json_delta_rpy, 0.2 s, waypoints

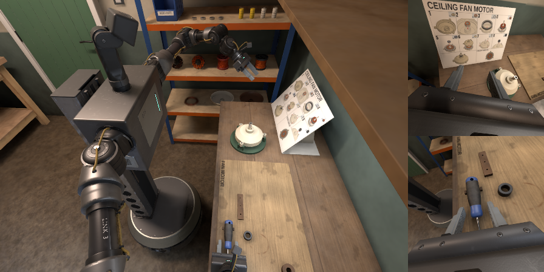R 457 -375 830, 1 77 -64, 100 -1 0, 50. L 576 406 1078, 71 -34 -62, -42 -91 1, 56. Base. Camera 421 -573 1628, -10 68 -73, 99 10 -4

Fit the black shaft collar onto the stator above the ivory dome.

{"right": {"position": {"x": -0.3, "y": -1.4, "z": 7.9}}}
